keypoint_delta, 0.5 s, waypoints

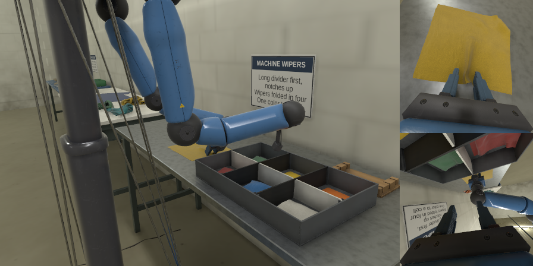R 204 296 1026, -26 42 87, -96 0 -29, 48. L 33 492 1322, -33 74 59, 87 0 49, 35. Base. Camera 512, -1 29 96, 100 5 0

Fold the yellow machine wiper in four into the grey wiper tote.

R500500501 L500503501489501494507500503 B500500500
